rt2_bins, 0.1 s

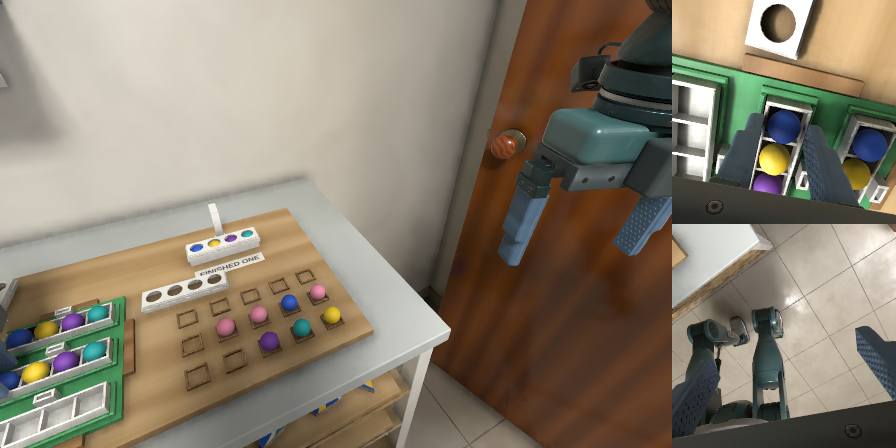R 323 -258 256, 0 0 -100, 0 -100 0, 110. L 383 385 56, 0 0 -100, 94 35 1, 34. Base. Camera 116 -10 448, 81 -10 -58, -12 -99 0

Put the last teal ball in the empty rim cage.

0 128 128 128 128 128 128 0 129 121 132 128 128 128 161 128 128 128
